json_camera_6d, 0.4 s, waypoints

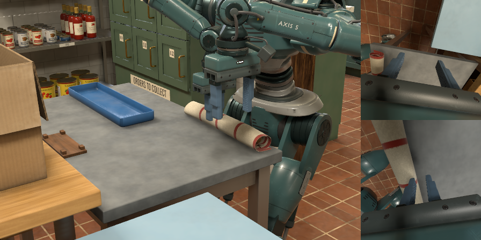R 93 -14 1372, 2 94 34, -84 20 -50, 22. L 110 -23 1062, 3 94 34, -85 21 -49, 69. Base. Camera 517, -2 -94 -35
{"right": {"position": [0.093, -0.014, 1.372], "rotation": [0.537, 0.275, -0.797, -0.843, 0.201, -0.499], "gripper": 0.022}, "left": {"position": [0.110, -0.023, 1.062], "rotation": [0.533, 0.276, -0.800, -0.846, 0.206, -0.492], "gripper": 0.069}, "base": [0.000, 0.000, 0.000]}

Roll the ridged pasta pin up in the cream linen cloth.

{"right": {"position": [0.109, -0.031, 1.377], "rotation": [0.538, 0.278, -0.796, -0.843, 0.209, -0.496], "gripper": 0.061}, "left": {"position": [0.110, -0.023, 1.062], "rotation": [0.533, 0.277, -0.800, -0.846, 0.207, -0.492], "gripper": 0.069}, "base": [0.000, 0.000, 0.000]}
